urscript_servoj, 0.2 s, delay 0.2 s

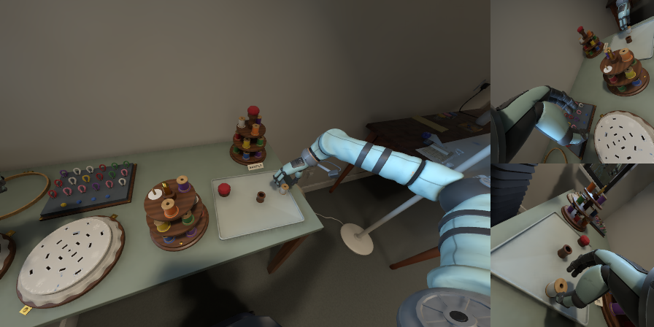R joints 47 84 -41 98 137 -69 -43, 497 -329 59, 0 0 -100, 26 97 0, 39, tips 13 14 105, 20 65 105, 6 65 105. L joints 75 108 -43 122 129 -67 23, 466 294 272, 0 -1 -100, -82 57 0, 39, tips 12 -13 104, 20 -65 105, 5 -65 105. Torso joints 147. Base. Head -20 31. Camera 212 -30 518, 64 -29 -71, -33 -94 9
servoj([0.8229, 1.4635, -0.7085, 1.7044, 2.3892, -1.2111, -0.7498]) # right
rq_move(131) # right
set_thumb([0.013, 0.014, 0.105]) # right
set_index([0.020, 0.065, 0.105]) # right
set_middle([0.006, 0.065, 0.105]) # right
servoj([1.3100, 1.8922, -0.7486, 2.1289, 2.2568, -1.1756, 0.4088]) # left
rq_move(132) # left
set_thumb([0.012, -0.013, 0.104]) # left
set_index([0.020, -0.065, 0.105]) # left
set_middle([0.005, -0.065, 0.105]) # left
set_torso([0.147])
set_base([0.000, 0.000, 0.0000])
set_head([-0.3457, 0.5455])

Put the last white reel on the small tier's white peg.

servoj([0.7912, 1.4252, -0.7161, 1.6808, 2.3512, -1.1811, -0.7853]) # right
rq_move(178) # right
set_thumb([0.013, 0.022, 0.105]) # right
set_index([0.020, 0.058, 0.105]) # right
set_middle([0.005, 0.058, 0.105]) # right
rq_move(130) # left
set_thumb([0.013, -0.014, 0.104]) # left
set_index([0.020, -0.066, 0.105]) # left
